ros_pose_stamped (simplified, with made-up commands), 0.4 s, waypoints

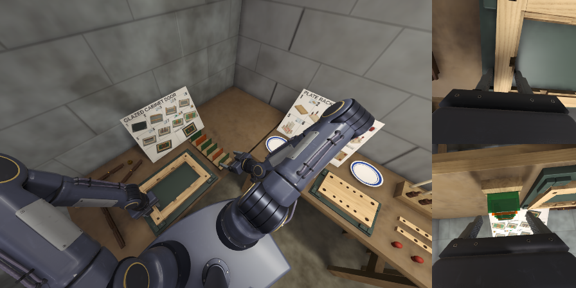R 351 -279 85, 78 25 -57, -30 95 0, 98. L 313 170 16, 0 0 -100, 30 -95 0, 50. Base. Camera 37 -35 768, 52 -27 -81, -46 -89 0
right_pose: {position: {x: 0.3515, y: -0.2787, z: 0.0851}, orientation: {x: -0.135, y: 0.877, z: 0.070, w: 0.456}}
right_gripper: {position: 0.0977}
left_pose: {position: {x: 0.3133, y: 0.1698, z: 0.0159}, orientation: {x: 0.988, y: 0.154, z: 0.001, w: 0.002}}
left_gripper: {position: 0.0497}
base: {forward: 0.0000, left: 0.0000, turn_left: 0.000}

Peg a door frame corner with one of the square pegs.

right_pose: {position: {x: 0.3513, y: -0.2787, z: 0.0852}, orientation: {x: -0.135, y: 0.877, z: 0.070, w: 0.456}}
left_pose: {position: {x: 0.3138, y: 0.1705, z: 0.0341}, orientation: {x: 0.988, y: 0.154, z: 0.004, w: 0.004}}
left_gripper: {position: 0.0217}
